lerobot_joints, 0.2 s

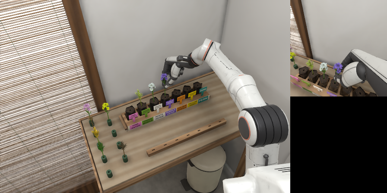R joints 11 17 82 21 62 -40, 729 30 177, -2 43 -90, 100 8 1, 0, tips 21 57 176, 23 76 178, 9 64 89, -15 61 79, -31 60 72. Torso joints 341. Base. Camera -80 356 918, 70 -19 -68, -33 -94 -8
{"j1.pos": 11.4, "j2.pos": 17.0, "j3.pos": 81.9, "j4.pos": 21.4, "j5.pos": 62.2, "j6.pos": -40.0, "grip.pos": 0, "thumb_x.pos": 21.4, "thumb_y.pos": 56.7, "thumb_z.pos": 176.4, "index_x.pos": 23.3, "index_y.pos": 76.0, "index_z.pos": 177.8, "middle_x.pos": 9.4, "middle_y.pos": 63.8, "middle_z.pos": 89.2, "ring_x.pos": -14.6, "ring_y.pos": 61.0, "ring_z.pos": 79.2, "little_x.pos": -31.2, "little_y.pos": 59.7, "little_z.pos": 71.9, "t1.pos": 340.6, "forward.pos": 0.0, "left.pos": 0.0, "turn_left.pos": 0.0}

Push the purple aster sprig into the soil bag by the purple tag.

{"j1.pos": 11.4, "j2.pos": 17.0, "j3.pos": 82.6, "j4.pos": 21.9, "j5.pos": 61.6, "j6.pos": -40.3, "grip.pos": 0, "thumb_x.pos": 22.3, "thumb_y.pos": 63.6, "thumb_z.pos": 174.1, "index_x.pos": 24.2, "index_y.pos": 68.5, "index_z.pos": 175.1, "middle_x.pos": 9.3, "middle_y.pos": 64.0, "middle_z.pos": 89.8, "ring_x.pos": -15.0, "ring_y.pos": 61.5, "ring_z.pos": 78.8, "little_x.pos": -30.4, "little_y.pos": 59.3, "little_z.pos": 72.4, "t1.pos": 340.6, "forward.pos": 0.0, "left.pos": 0.1, "turn_left.pos": 0.0}
